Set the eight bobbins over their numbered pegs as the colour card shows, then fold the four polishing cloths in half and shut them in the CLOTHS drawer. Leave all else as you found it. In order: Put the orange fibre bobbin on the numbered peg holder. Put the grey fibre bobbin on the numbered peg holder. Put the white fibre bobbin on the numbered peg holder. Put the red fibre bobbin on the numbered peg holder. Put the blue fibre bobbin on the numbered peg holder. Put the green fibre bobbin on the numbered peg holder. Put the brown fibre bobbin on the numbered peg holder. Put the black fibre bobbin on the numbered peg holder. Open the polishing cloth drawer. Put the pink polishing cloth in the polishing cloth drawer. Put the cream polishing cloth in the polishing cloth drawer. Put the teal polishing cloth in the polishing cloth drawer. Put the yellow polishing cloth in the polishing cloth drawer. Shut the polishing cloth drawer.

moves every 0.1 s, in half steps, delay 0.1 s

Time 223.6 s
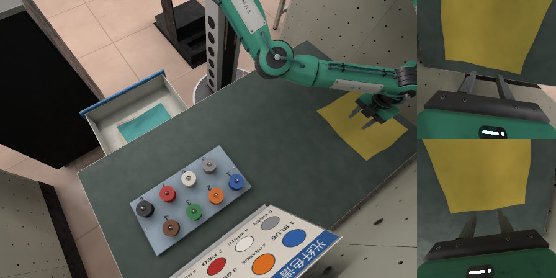C565 R632679353500600500556500417048e541618374 L677679384500600500444499583049e676610477

R494536495 L499536493499502498500
R494536495 L498536494499502498500
R494536495499502498500 L498536494
R495536494 L498534491500502500500
R494536495 L498536494500504500500
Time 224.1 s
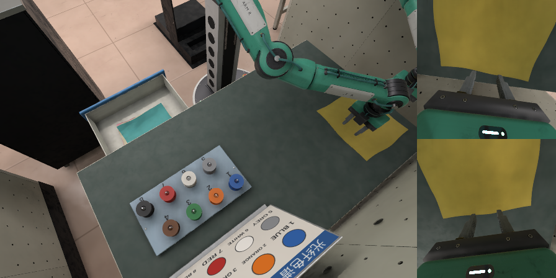C565 R631690352500600500554500416048e542621376 L677689382500600500445500584049e673614474

R495538496502502499500 L498536494
R496536498 L499536498
R497530500 L497532500
R496522501 L498524501
R496516501 L498514501
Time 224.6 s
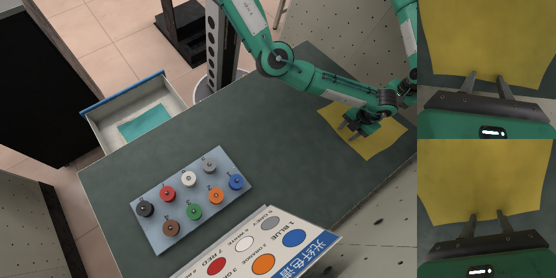C565 R630699351500600500553500415048e544624380 L677699380500600500447500585049e669618471

R497508502 L496506501
hold
hold
hold
R498504501500500500495 L498504501500500500495
hold
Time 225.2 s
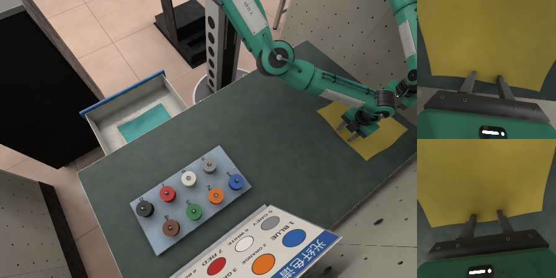C565 R630700351500600500554500416048e544624380 L677700380500600500447500585049e668619470

hold
hold
R496504501500500500494 L498504501500500500494
hold
hold
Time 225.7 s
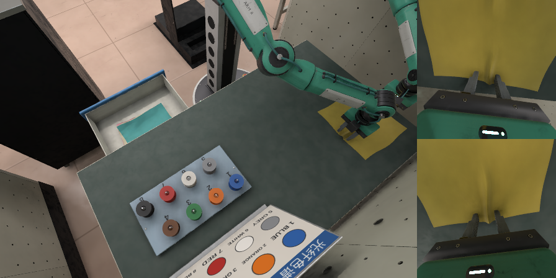C565 R630700351500600500554500416037e545624381 L677700380500600500447500585038e668619470

hold
R496504501500500500494 L498504501500500500494
hold
hold
hold
R497504500500500500494 L497504502499500498493
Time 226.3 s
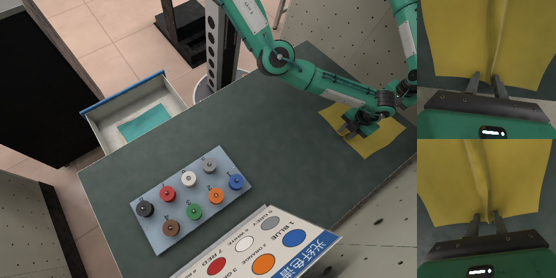C565 R630700351500600500554500416032e545624381 L677700380500600500447500585032e668619470

hold
hold
hold
R496504501499502498494 L498504501502500499495
hold
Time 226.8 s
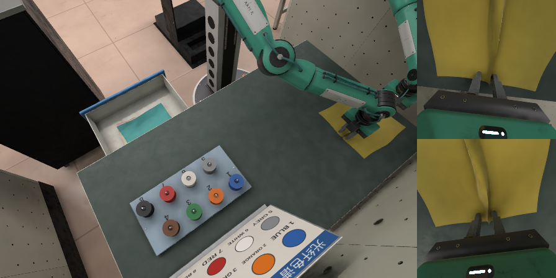C565 R630700351500600500554500416026e545624381 L677700380500600499447501585025e668619470

R496504501500500500500 L498504501500500500500
hold
R496504501500500500494 L497504502500500500493
hold
hold
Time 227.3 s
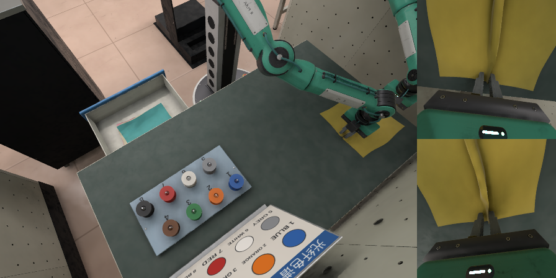C565 R630700351500600500554500416014e545624381 L677700380500600500447500585013e668619470

hold
R496504501500500500495 L498504501500500500495
hold
R496504501500500500497 L498504501500500500497
hold
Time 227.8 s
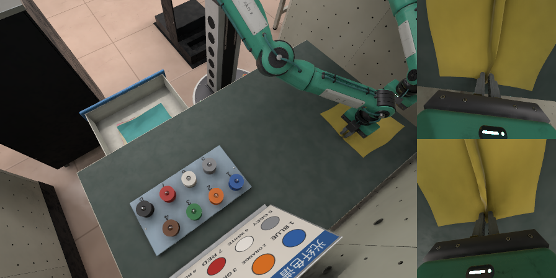C565 R630700351500600500554500416003e544624380 L677700380500600500447500585003e668619470

R496504501500500500497 L497504502500500500497
hold
hold
R496504501500500500504 L498504501500500500504
hold
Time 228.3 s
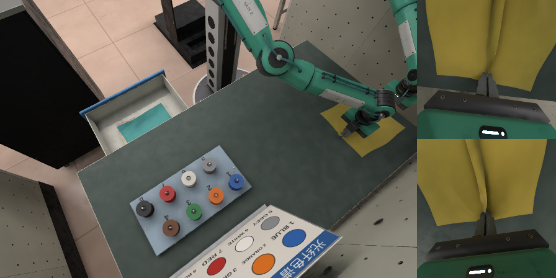C565 R631700351500600500554500416002e544624380 L677700380500600500447500585002e668619470

hold
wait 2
R496496501 L497496502
R496486501 L497486502
R496476501 L498476501
R497466502 L498466501e508482494
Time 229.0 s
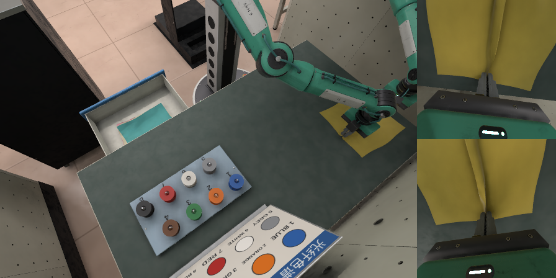C565 R630699350500600500554500416003e544624380 L677698380500600500447500585002e668619471

R497462502 L497460502
R497456502 L498454501
R497452502 L497452500
R497448500 L498448501
R497444500e499474483 L497442502
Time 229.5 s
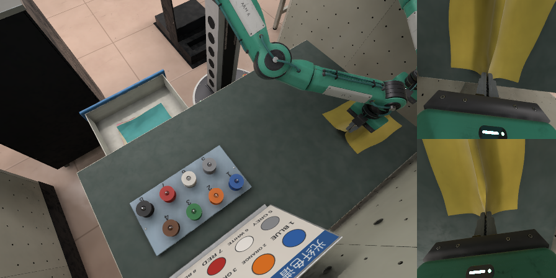C565 R630688351500600500554500416003e541622376 L677688380500600500447500585002e672614472

R496442501 L497440502
R497440502 L496442501
R497444502 L498442501
R497444500 L497442502
R497442500 L494442502500498500500
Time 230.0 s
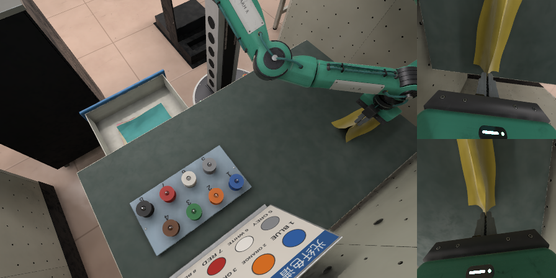C565 R630674351500600500554500416003e539617372 L677673381500600500447500585002e675609474

R491444505501498502500 L488444507
R483448508 L481450512
R471460515500498500500 L469462519501498502500e509486508
R459474522 L458476525
R451488528 L452486530
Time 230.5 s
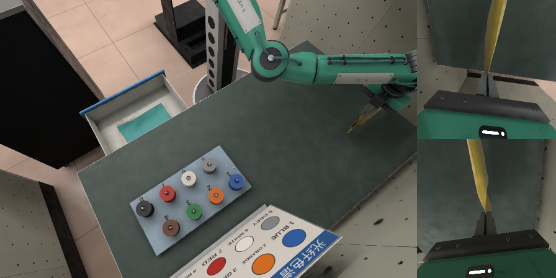C565 R627662353500600500555500416003e536614368 L673661383500600500445500584002e679604476

R449494529 L449494529
R449498529 L448496531
R452498530 L451498531
R451498531 L451498531
R449498529500498500500 L449498529500498500500
